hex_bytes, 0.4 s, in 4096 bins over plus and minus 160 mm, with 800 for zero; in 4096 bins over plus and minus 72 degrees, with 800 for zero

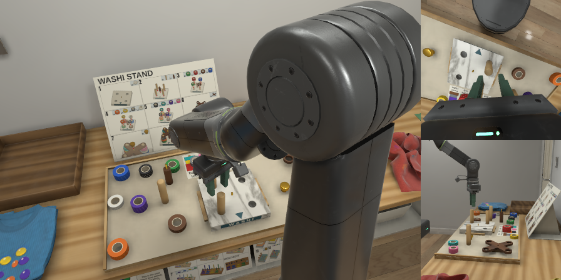R -1 587 456, 0 100 0, -78 0 -63, 34. Base. Camera 741, -2 68 73, 100 3 0

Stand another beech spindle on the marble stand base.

457A667BD7FF8028479C4800800800
